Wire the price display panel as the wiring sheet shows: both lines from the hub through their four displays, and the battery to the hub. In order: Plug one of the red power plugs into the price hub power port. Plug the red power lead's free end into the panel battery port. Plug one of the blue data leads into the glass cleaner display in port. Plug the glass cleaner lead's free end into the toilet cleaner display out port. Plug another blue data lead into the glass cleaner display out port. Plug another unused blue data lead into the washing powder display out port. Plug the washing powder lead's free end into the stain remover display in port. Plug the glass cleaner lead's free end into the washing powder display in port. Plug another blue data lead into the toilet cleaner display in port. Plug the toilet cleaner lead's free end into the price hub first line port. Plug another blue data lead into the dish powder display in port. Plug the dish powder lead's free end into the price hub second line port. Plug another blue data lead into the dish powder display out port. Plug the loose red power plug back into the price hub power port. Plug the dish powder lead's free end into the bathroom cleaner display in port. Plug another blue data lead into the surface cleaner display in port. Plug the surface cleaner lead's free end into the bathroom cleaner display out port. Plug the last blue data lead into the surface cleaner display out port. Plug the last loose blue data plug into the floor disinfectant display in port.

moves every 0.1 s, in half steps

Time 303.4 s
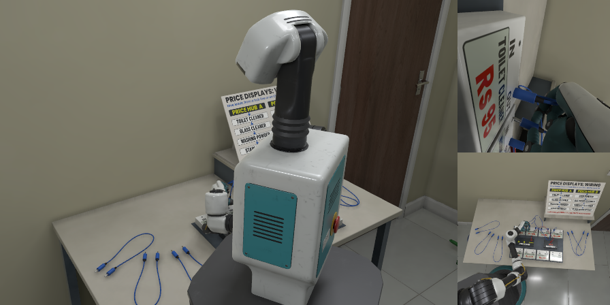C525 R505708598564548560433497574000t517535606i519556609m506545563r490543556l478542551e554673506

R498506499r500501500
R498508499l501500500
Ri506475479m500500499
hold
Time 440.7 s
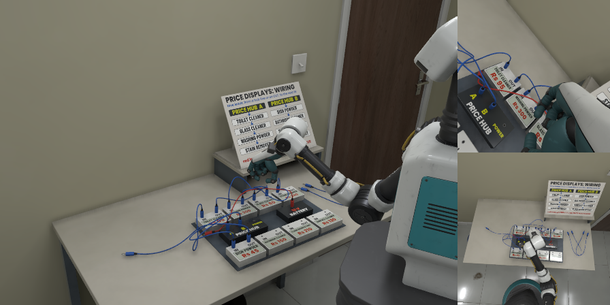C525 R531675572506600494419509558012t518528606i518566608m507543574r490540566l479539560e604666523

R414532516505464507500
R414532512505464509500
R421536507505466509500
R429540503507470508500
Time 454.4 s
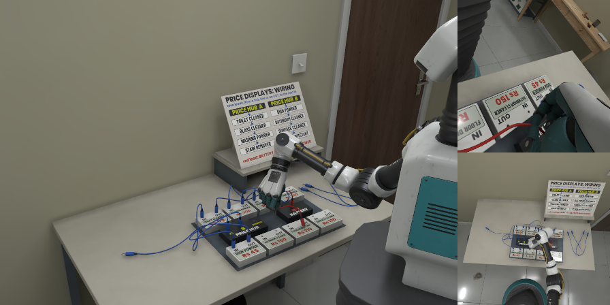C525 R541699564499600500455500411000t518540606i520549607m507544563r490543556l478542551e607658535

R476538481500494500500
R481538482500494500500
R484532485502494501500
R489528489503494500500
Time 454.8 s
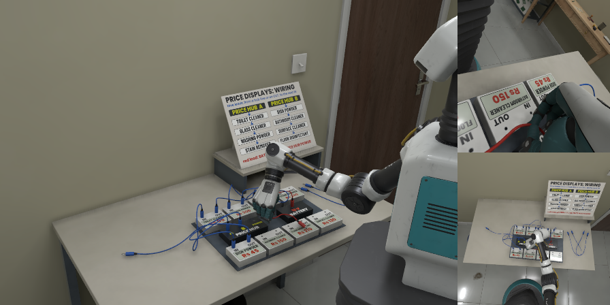C525 R537707561499600500459500409000t518540606i520549607m507544563r490543556l478542551e600660530

R495522491501494498500
R498510493
hold
R500496497
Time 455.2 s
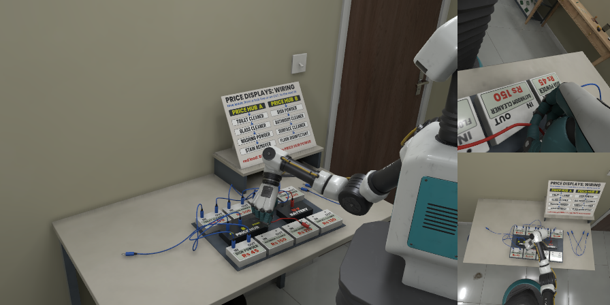C525 R536710560500600500461500408000t518540606i520549607m507544563r490543556l478542551e598660529

hold
hold
hold
hold
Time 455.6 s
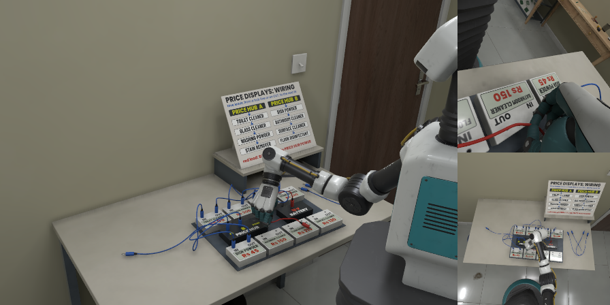C525 R536710560500600500461500408000t518540606i520549607m507544563r490543556l478542551e598660529

Rt499501502i500501502m500500502r500499502l500499501
Rt497485509i497520509m499499504r500499504l501498505
Rt497472510i496534510m499499509r500497507l501497506
Rt497472507i496532507m500500506r500498507l501499506
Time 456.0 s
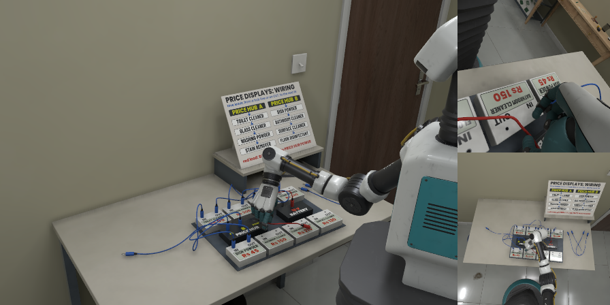C525 R536710560500600500461500408024t515520616i516575617m506543570r490541562l479539556e598660529

Ri498518502m500500506r500499505l500500504
R501494498m500500504l500500503
R501482498i500501500r500500502
R501464498
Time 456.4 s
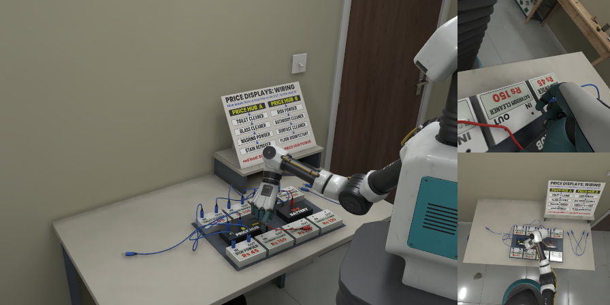C525 R536709560500600500461500408041t514508617i515586618m506543574r490540565l479539560e598660529

R501442498t501500500
R500424497
R500410497
R500406497
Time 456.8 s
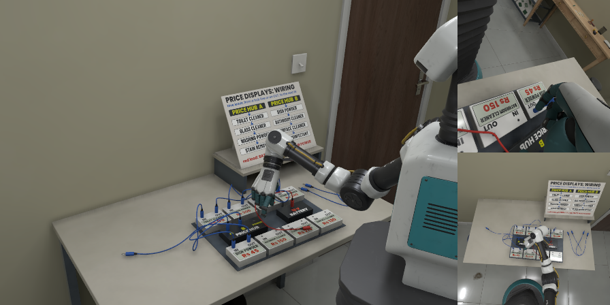C525 R536695560500600501461500408041t515508617i515586618m506543575r490540566l479539560e600658532

R502420497499500502500
R502444497500502503500
R502470497
hold
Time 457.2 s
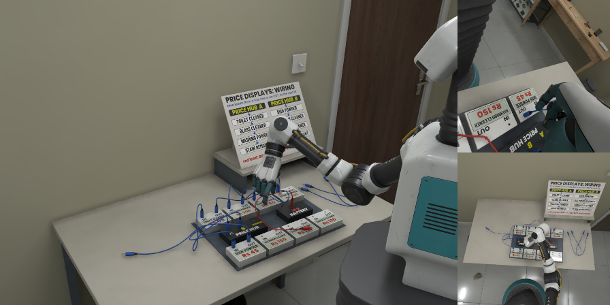C525 R536683560499600501460500408041t515508617i515586618m506543575r490540566l479539560e601656536

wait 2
R500496497
R501496498t500503497i500495493
R506498502501506496500t502512490i502488490
R511500509505514491500t502512490i502488491
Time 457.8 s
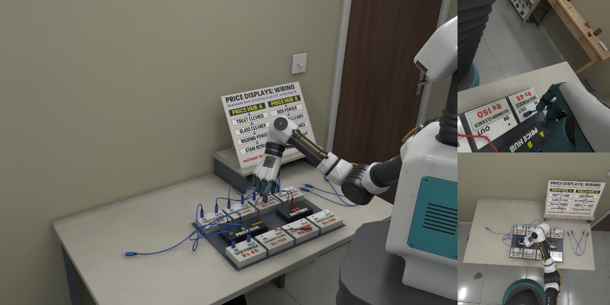C525 R536683561500600501459501409033t515513613i516579611m506543575r490540566l479539560e601655536

R516502515508520486500t501509493i501490496
R520504520510526485500t500506498
R522506520510530485500t501509500i501495500
R522504520511532486500i501495500
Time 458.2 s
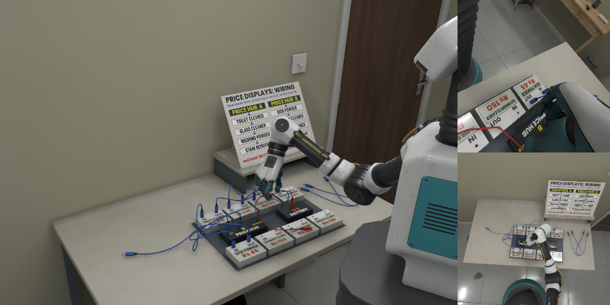C525 R540684565509599505446509416018t516523606i517569607m506543575r490540566l479539560e604656536

R524502521511532486500t501504500i501495500
R523502523513532487500t500497499i500498499m500500499r500500499l500501499
R524502521513532487500t500499499i500499500m500500499r499500500l500501500
R522500520513532487500t500501500m500501500r499500500
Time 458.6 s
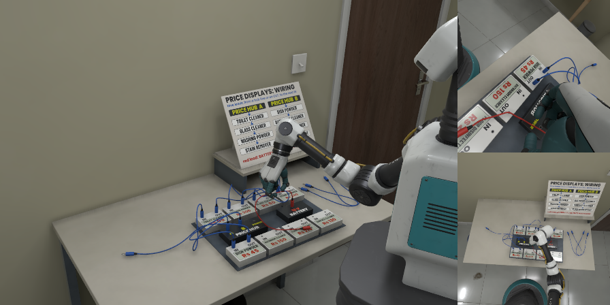C525 R545685571522597510428523434012t517527606i518565607m506543574r490540566l479539559e608657536

R521498522513532490500t499500500i500499500m500500501r500500501
R521498522513532490500t500504498i501494498m500500498r500500498l501500498
R522496520513532493500t500501500i500499500m500499500r501500500l501500500
R522496520513532493500t501505499i500497499m500500498r500500498l500500499
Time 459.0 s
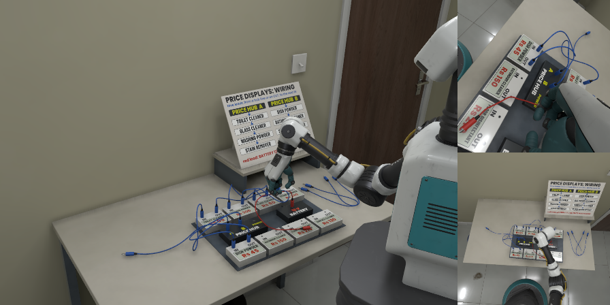C525 R550685575531594512418533452008t517530605i518562606m506543573r490540565l479540559e612657537

R521494522515532494500t500500501i499503501m500500501r500500501l500500501
R521492522514532496500t500499501
R521492519514532496500
R520492520515532497500
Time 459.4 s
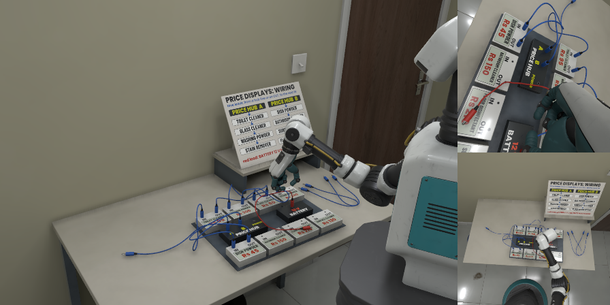C525 R555685581538592513411540479009t517530606i518564607m506543574r490540566l479539559e616658537

R520490520515532497500
R520488520516532500500
R518486519517532501500
R518484519517532501500
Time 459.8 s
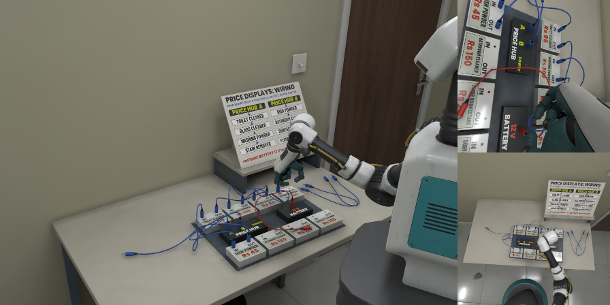C525 R559683585542590514409542505009t517530606i518564607m506543574r490540566l479539560e620658537

R516484518516530502500
R515484517515526504500
R513488513512522504500
R508488509510518503500
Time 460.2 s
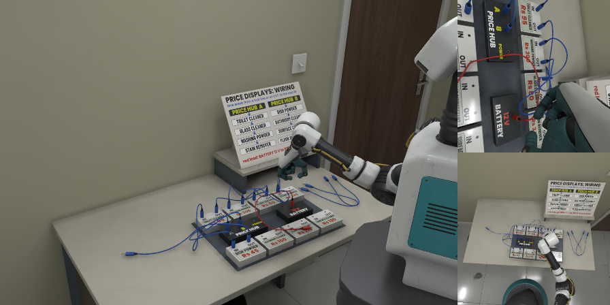C525 R562680589542589514411538527009t517530606i518564607m506543574r490540566l479539560e624657538

R505492504
hold
hold
B500504500
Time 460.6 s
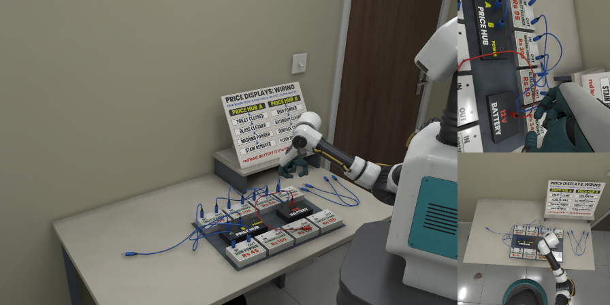C525 R563680590543589515413537532009t517530606i518564607m506543574r490540566l479539560e625657538

B499515501
B499530502
B499543503
B499552503
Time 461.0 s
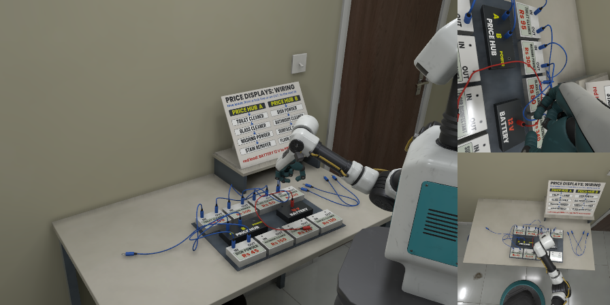C525 R558680581543589515412537531009t517530606i518564607m506543574r490540566l479539560e619658527

B499553503
B499548503
B499538502
B499523501
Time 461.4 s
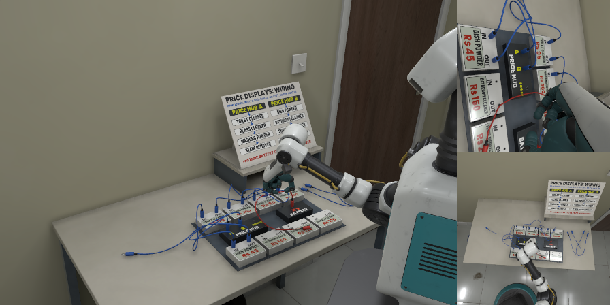C525 R546679560543589516412537531009t517530606i518564607m506543574r490540566l479539560e610657510

hold
hold
R503500505
hold
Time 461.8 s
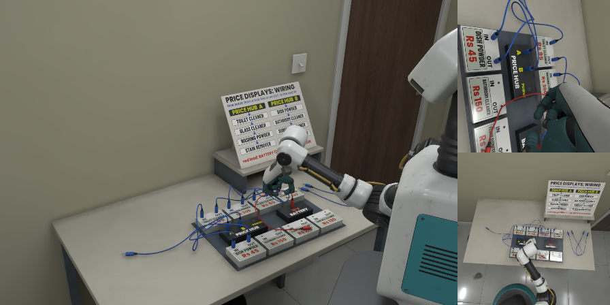C525 R547680561542589515412537530009t517530606i518564607m506543574r490540566l479539560e609657508

hold
hold
hold
hold
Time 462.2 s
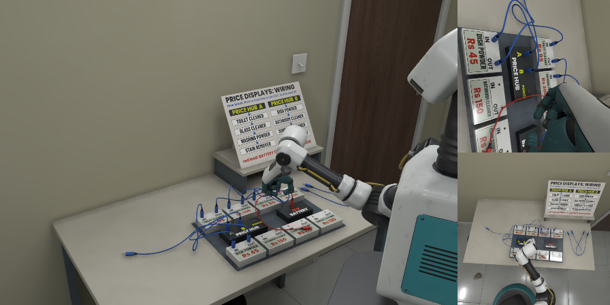C525 R546679559542589515412537530009t517530606i518564607m506543574r490540566l479539560e609658508

hold
R506504499502508501500
R511510499503518500500
R518516499504528501500
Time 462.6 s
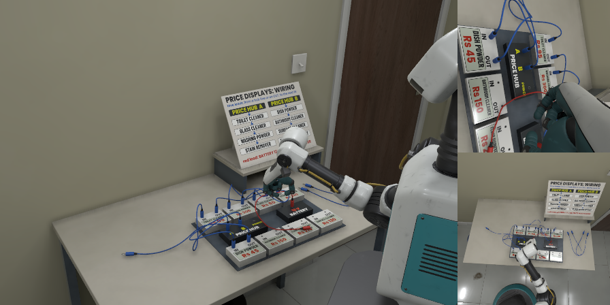C525 R547681560543589514413536534009t517530606i518564607m506543574r490540566l479539560e610658507

R523520500506534502500
R526522503509536502500
R529520502510536503500
R529518502510536503500
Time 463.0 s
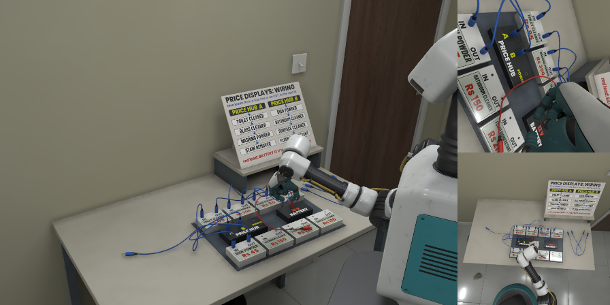C525 R553686560544589507425532558009t517530606i518564607m506543574r490540566l479539560e614660505

R529516502512536504500
R529516502513536506500
R529514502513534506500
R530514504513534506500
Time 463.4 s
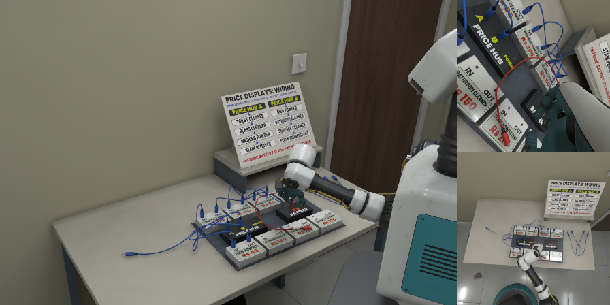C525 R559690561542591504442524578009t517530606i518564607m506543574r490540566l479539560e619661502

R529514502515534507500
R529514502517532508500
R528516504517530508500
R528522504517530508500
